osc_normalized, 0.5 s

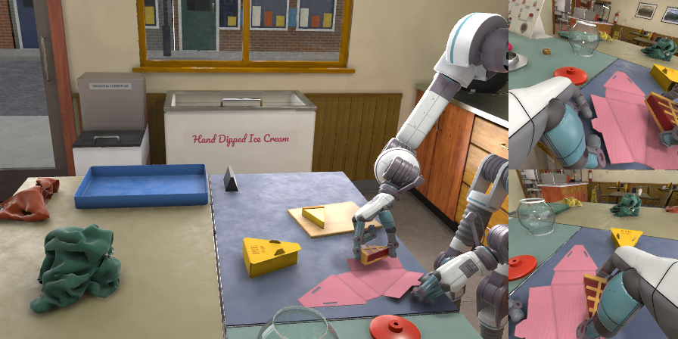R 724 99 49, 17 47 -87, 94 -34 0, 57, tips 22 6 154, 22 110 157, 9 56 78. L 694 237 4, 24 -62 -75, -93 -36 0, 20, tips 24 -30 133, 26 -87 136, 9 -54 93. Base. Camera 1599 901 722, -48 -80 -36, -86 50 3

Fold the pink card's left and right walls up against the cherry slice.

[-0.001, -0.003, -0.167, 0.000, 0.000, 0.000, 0.31, 0.009, 0.002, -0.001, 0.000, 0.000, 0.000, 0.000, 0.000, 0.000, 0.000, 0.000, 0.000, 0.000, 0.000, 0.000, 0.65, 0.000, 0.000, 0.000, 0.000, 0.000, 0.000, 0.000, 0.000, 0.000, 0.000, 0.000, 0.000]
